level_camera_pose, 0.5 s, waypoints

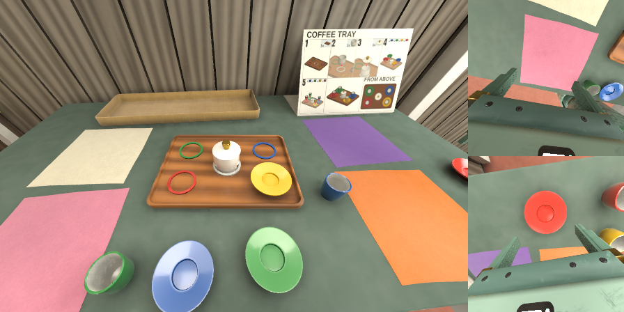R 628 266 260, 2 100 -1, 20 -1 -98, 110. L -417 170 90, 0 100 0, 99 0 10, 110. Base. Head -6 46. Camera 352, 0 72 70, 100 0 0
R657566315502600499520499402110 L396542272500600500599500510110 B500500500 E500500

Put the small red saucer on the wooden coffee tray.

R664571316500600499514499401110 L396543272
